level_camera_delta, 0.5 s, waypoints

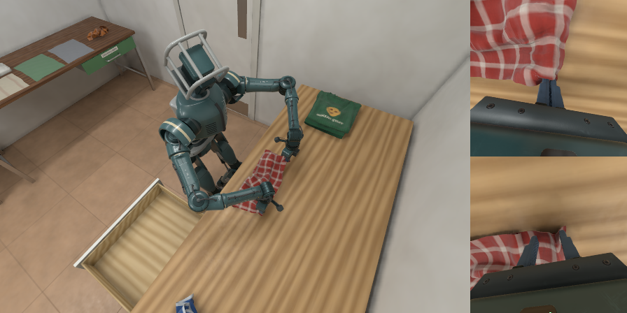R 110 1074 421, 0 100 0, -48 0 -88, 42. L 269 1030 694, 0 100 -1, 66 1 75, 2. Base. Camera 1902, -3 82 57, 100 4 0

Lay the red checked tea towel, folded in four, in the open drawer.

R506485497500500500500 L500500500500500500499 B500500500
